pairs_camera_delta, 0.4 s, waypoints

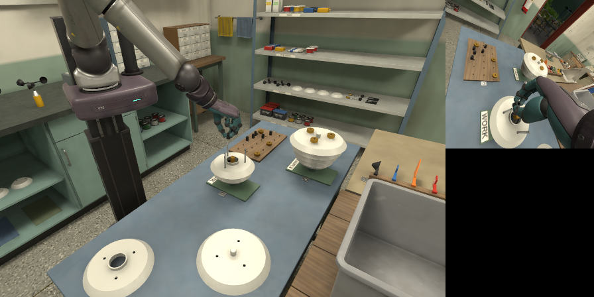R 16 -51 838, 6 85 52, 96 -20 21, 5, tips 15 38 124, 23 58 125, 7 58 124, -10 42 56, -22 41 51. Base. Camera 577, -3 -86 -51

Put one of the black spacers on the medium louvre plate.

position x=-4 y=+15 z=+3 rotation rx=-0.4 ry=-0.2 rz=+0.4 grip=-5 thumb thumb_x=+1 thumb_y=+9 thumb_z=-3 index index_x=+0 index_y=-4 index_z=-1 middle middle_x=+0 middle_y=-4 middle_z=-2 ring ring_x=+0 ring_y=+0 ring_z=+0 little little_x=+1 little_y=-1 little_z=+1 | base forward=+0 left=+0 turn_left=+0.0
